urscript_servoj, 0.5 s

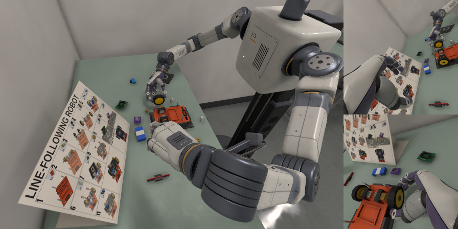R joints 28 48 -42 108 69 -43 60, 524 -102 69, -14 82 -56, 97 1 -22, 53, tips 15 13 124, 24 81 125, 6 81 125, -10 42 56, -22 42 51. L joints 54 44 -9 77 95 -98 -48, 586 329 288, 13 -31 -94, -36 87 -34, 65, tips 15 -7 124, 24 -87 125, 6 -87 125, -10 -40 66, -21 -39 59. Torso joints 721. Base. Camera 646 549 657, -20 -65 -73, -97 25 4
servoj([0.4896, 0.8358, -0.7293, 1.8860, 1.2055, -0.7541, 1.0456]) # right
rq_move(115) # right
set_thumb([0.015, 0.013, 0.124]) # right
set_index([0.024, 0.081, 0.125]) # right
set_middle([0.006, 0.081, 0.125]) # right
set_ring([-0.010, 0.042, 0.056]) # right
set_little([-0.022, 0.042, 0.051]) # right
servoj([0.9486, 0.7675, -0.1493, 1.3523, 1.6660, -1.7074, -0.8318]) # left
rq_move(84) # left
set_thumb([0.015, -0.007, 0.124]) # left
set_index([0.024, -0.087, 0.125]) # left
set_middle([0.006, -0.087, 0.125]) # left
set_ring([-0.010, -0.040, 0.066]) # left
set_little([-0.021, -0.039, 0.059]) # left
set_torso([0.721])
set_base([0.000, 0.000, 0.0000])

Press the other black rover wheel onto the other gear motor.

servoj([0.4811, 0.7921, -0.7479, 1.8528, 1.1708, -0.7532, 1.0787]) # right
rq_move(154) # right
set_thumb([0.017, 0.036, 0.120]) # right
set_index([0.023, 0.069, 0.124]) # right
set_middle([0.006, 0.070, 0.122]) # right
set_ring([-0.011, 0.042, 0.056]) # right
servoj([0.9491, 0.7675, -0.1497, 1.3505, 1.6660, -1.7079, -0.8329]) # left
rq_move(83) # left
set_thumb([0.015, -0.006, 0.124]) # left
set_index([0.024, -0.087, 0.126]) # left
set_ring([-0.010, -0.041, 0.065]) # left
set_base([0.000, 0.000, -0.0002])
